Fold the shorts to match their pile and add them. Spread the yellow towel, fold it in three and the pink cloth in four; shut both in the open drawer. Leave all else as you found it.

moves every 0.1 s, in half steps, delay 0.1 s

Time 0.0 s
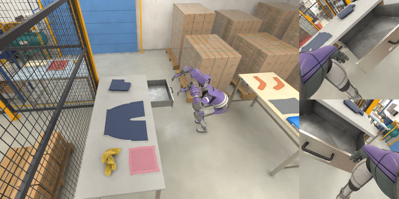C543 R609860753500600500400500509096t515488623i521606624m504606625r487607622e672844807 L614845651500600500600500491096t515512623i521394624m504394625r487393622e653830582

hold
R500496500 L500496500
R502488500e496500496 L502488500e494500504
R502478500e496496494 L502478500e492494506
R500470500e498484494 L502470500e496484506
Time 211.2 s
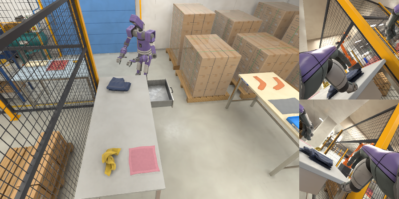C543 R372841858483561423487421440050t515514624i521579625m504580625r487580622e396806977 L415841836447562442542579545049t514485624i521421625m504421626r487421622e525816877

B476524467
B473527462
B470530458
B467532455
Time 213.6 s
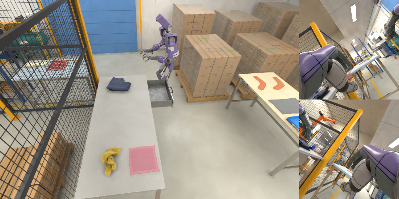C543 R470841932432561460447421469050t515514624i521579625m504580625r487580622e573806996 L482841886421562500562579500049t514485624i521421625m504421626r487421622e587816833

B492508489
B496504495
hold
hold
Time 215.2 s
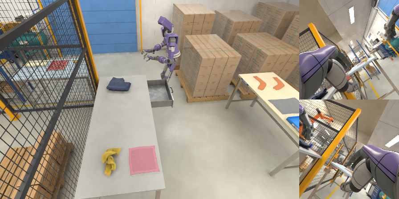C543 R475841933431561462446421471050t515514624i521579625m504580625r487580622e581806993 L486841887421562502562579498049t514485624i521421625m504421626r487421622e589816830

hold
hold
hold
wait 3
B499504500
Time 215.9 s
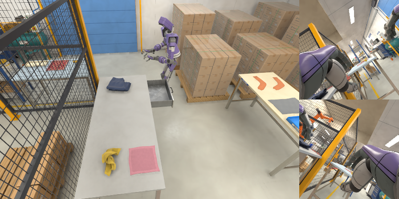C543 R475841933431561462446421471050t515514624i521579625m504580625r487580622e581806993 L486841887421562502562579498049t514485624i521421625m504421626r487421622e589816830

B497508500
B494513499
B492518499
B491522499
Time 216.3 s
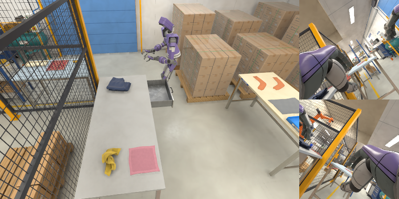C543 R476841930431561462446421471050t515514624i521579625m504580625r487580622e582806991 L487841884421562502562579498049t514485624i521421625m504421626r487421622e591816827

B490525499
B488529498
B487532498
B486533498
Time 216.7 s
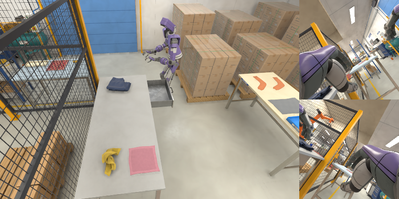C543 R482841921431561463446421471050t515514624i521579625m504580625r487580622e589806980 L493841874421562503562579498049t514485624i521421625m504421626r487421622e596816817

B485536498
B485537498
B484538499
B484537499
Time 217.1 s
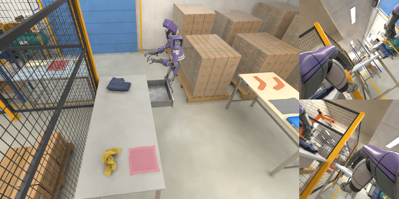C543 R491841907430561463446421471050t515514624i521579625m504580625r487580622e598806966 L501841860421562503562579497049t514485624i521421625m504421626r487421622e604816803

B484537498
B486535498
B487534498
B487532498
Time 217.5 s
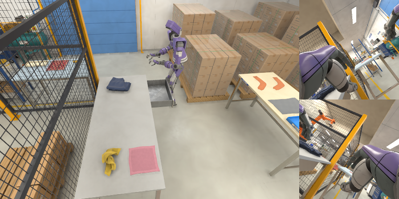C543 R500841892430561463446421471050t515514624i521579625m504580625r487580622e607806951 L510841846421562504562579497049t514485624i521421625m504421626r487421622e612816788

B487529498
B489525499
B491522499
B493518499
